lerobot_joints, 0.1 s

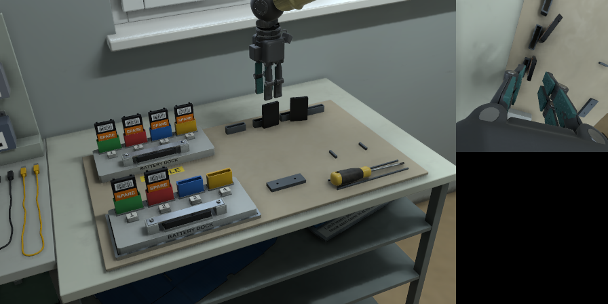R joints 126 26 29 75 137 65 125, 899 -305 132, 0 0 -100, -97 25 0, 36. Torso joints 500. Base. Camera 71 503 667, 66 -52 -54, -64 -76 -5
{"j1.pos": 126.4, "j2.pos": 26.0, "j3.pos": 28.8, "j4.pos": 75.4, "j5.pos": 137.3, "j6.pos": 64.7, "j7.pos": 124.6, "grip.pos": 33, "t1.pos": 500.4, "forward.pos": 0.0, "left.pos": 0.0, "turn_left.pos": 0.0}

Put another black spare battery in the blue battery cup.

{"j1.pos": 125.6, "j2.pos": 26.5, "j3.pos": 28.6, "j4.pos": 75.5, "j5.pos": 136.6, "j6.pos": 63.5, "j7.pos": 123.9, "grip.pos": 33, "t1.pos": 500.4, "forward.pos": 0.0, "left.pos": 0.0, "turn_left.pos": 0.0}
